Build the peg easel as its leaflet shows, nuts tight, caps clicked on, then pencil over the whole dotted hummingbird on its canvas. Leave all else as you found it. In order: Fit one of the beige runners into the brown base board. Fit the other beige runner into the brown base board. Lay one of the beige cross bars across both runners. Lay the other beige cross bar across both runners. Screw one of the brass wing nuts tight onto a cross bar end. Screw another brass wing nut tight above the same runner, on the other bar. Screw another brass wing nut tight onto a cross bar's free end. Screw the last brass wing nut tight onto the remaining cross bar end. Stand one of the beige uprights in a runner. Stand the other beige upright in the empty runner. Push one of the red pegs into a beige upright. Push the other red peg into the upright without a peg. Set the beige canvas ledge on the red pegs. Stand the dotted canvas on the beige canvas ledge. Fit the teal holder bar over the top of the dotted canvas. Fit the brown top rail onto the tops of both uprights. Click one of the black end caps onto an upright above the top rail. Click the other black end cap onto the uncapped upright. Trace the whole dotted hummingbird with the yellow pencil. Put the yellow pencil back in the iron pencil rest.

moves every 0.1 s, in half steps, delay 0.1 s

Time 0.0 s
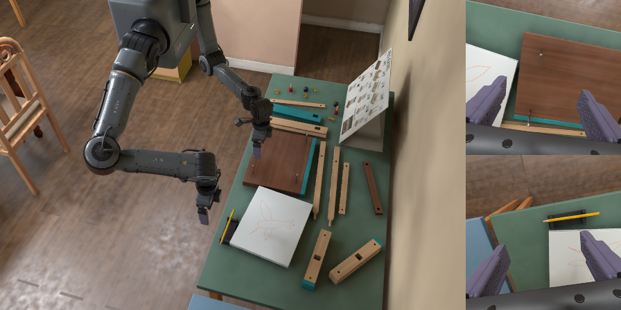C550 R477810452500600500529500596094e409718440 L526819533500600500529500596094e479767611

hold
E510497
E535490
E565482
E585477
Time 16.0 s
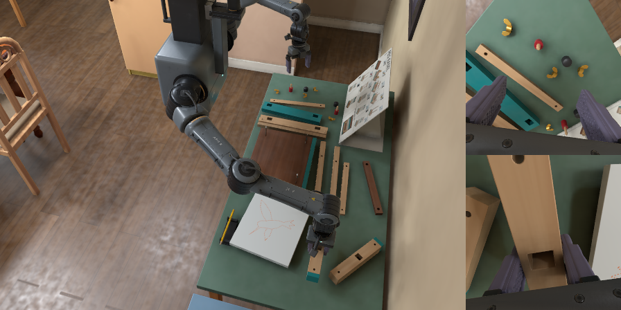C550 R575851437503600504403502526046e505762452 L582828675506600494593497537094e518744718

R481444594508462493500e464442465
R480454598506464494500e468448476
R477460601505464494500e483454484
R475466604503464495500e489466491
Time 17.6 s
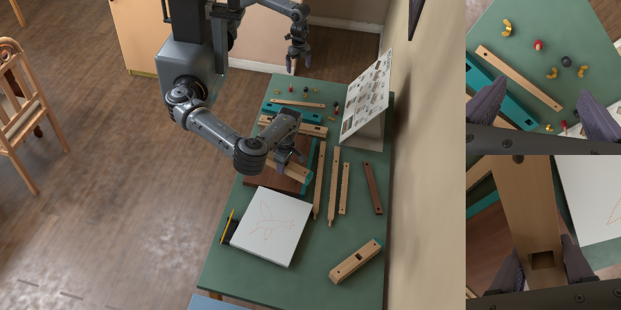C550 R548834520502600505447506416046e514740457 L582828675506600494593497537094e518744718

R470524520493466504500e525510526 Le500500500
R485514507496482501500e512502511
hold
hold
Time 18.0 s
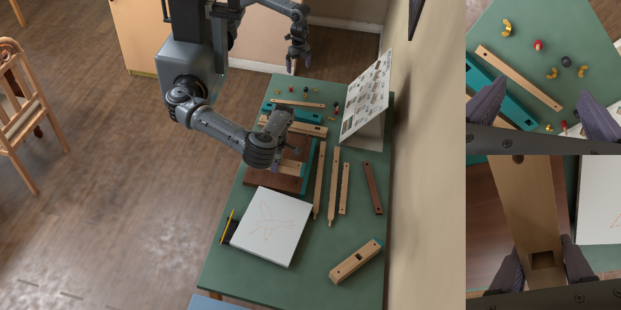C550 R542840526500600500471500404046e520742463 L582829675506600494593497537094e518744717

hold
R502502499
R503508497
R501514498
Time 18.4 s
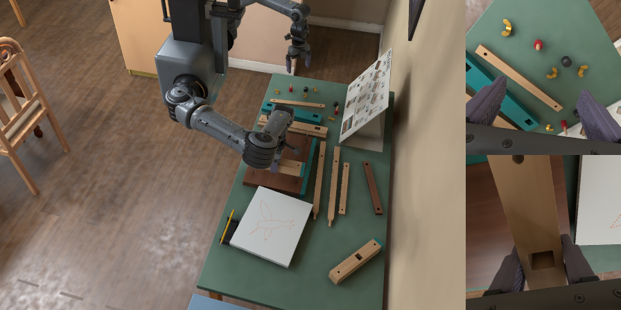C550 R542840526500600500471500404046e520742463 L582828675506600494593497537094e518744717

R502520499
R500530500
R500538500
R500546500
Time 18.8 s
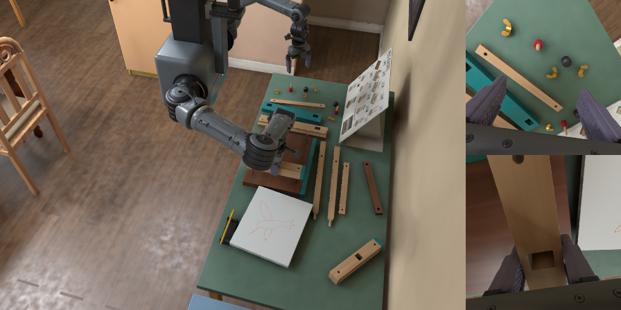C550 R542845526500600500471500404046e520745463 L582828675506600494593497537094e518744717

R500548500
R500542500
R500532500
R502520499
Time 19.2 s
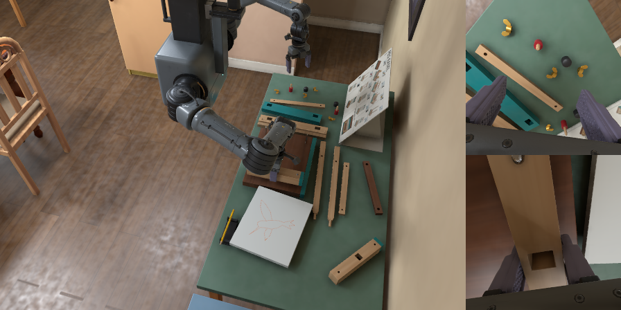C550 R542856526500600500471500404046e521752464 L582828675506600494593497537094e518744717

R499510498
R500504500
R500500500
hold
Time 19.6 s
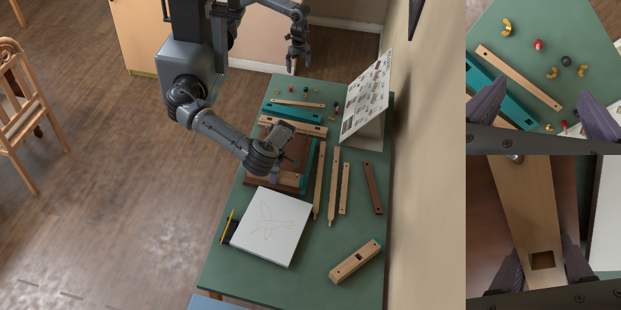C550 R542859526500600500471500404046e521754465 L582829675506600494593497537094e518744717

hold
R500498500
hold
hold
hold
R500500500500500500516
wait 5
